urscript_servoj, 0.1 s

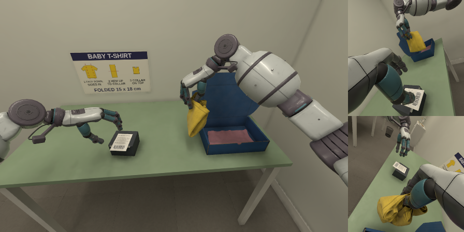R joints 98 37 -48 86 93 -87 -38, 792 -136 1047, 0 0 -100, 15 99 0, 0, tips 19 48 154, 31 63 155, 5 65 155. L joints 76 62 -46 106 108 -46 -39, 723 216 969, 19 -37 -91, -42 80 -42, 69, tips 22 -13 153, 30 -103 154, 6 -103 154. Torso joints 413. Base. Head -5 35. Camera 232 -9 1382, 82 -7 -57, -9 -100 0
servoj([1.7061, 0.6399, -0.8453, 1.4999, 1.6315, -1.5240, -0.6703]) # right
rq_move(255) # right
set_thumb([0.019, 0.048, 0.154]) # right
set_index([0.031, 0.063, 0.155]) # right
set_middle([0.005, 0.065, 0.155]) # right
servoj([1.3206, 1.0900, -0.7981, 1.8540, 1.8781, -0.7973, -0.6862]) # left
rq_move(107) # left
set_thumb([0.022, -0.013, 0.153]) # left
set_index([0.030, -0.103, 0.154]) # left
set_middle([0.006, -0.103, 0.154]) # left
set_torso([0.413])
set_base([0.000, 0.000, 0.0000])
set_head([-0.0880, 0.6092])

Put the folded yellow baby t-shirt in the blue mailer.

set_thumb([0.025, 0.082, 0.139]) # right
set_index([0.028, 0.041, 0.145]) # right
set_middle([0.007, 0.053, 0.149]) # right
rq_move(106) # left
set_base([0.002, -0.033, -0.0002])
